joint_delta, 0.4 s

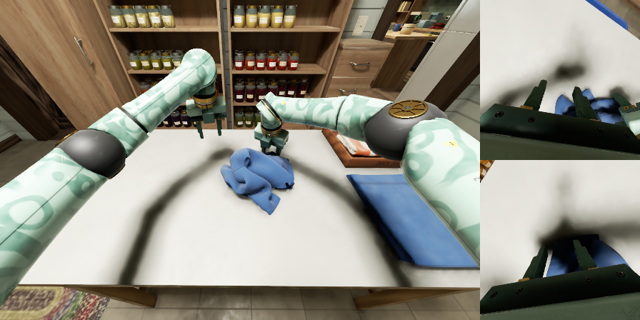R joints 110 7 -117 52 -108 83 56, 692 -123 23, 21 -15 -97, -56 -83 0, 51. L joints 96 8 -59 56 105 -130 -79, 675 102 123, 16 3 -99, 25 -97 1, 51. Torso joints 217. Base. Head 0 43. Camera 204 0 435, 73 0 -68, 0 -100 0

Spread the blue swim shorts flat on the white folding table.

R492498500496498494502500 L500500500499500500500500 B500500500
